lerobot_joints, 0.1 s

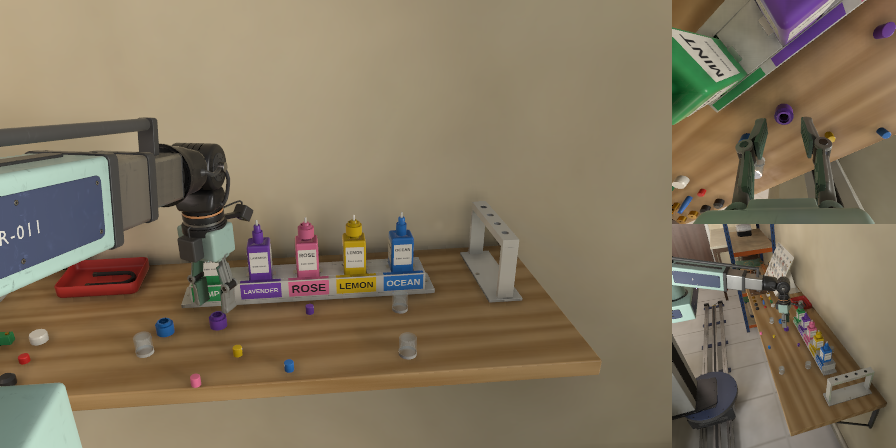R joints 16 79 65 65 0 -79 17, 607 -158 53, 0 0 -100, -54 -84 0, 44. Torso joints 702. Camera -198 -315 530, 91 -5 -40, -7 -100 -3
{"j1.pos": 15.7, "j2.pos": 79.1, "j3.pos": 64.7, "j4.pos": 64.7, "j5.pos": -0.3, "j6.pos": -79.2, "j7.pos": 16.7, "grip.pos": 45, "t1.pos": 702.0}

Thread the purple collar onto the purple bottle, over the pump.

{"j1.pos": 15.7, "j2.pos": 76.9, "j3.pos": 67.1, "j4.pos": 67.1, "j5.pos": -0.3, "j6.pos": -77.0, "j7.pos": 16.7, "grip.pos": 45, "t1.pos": 702.0}
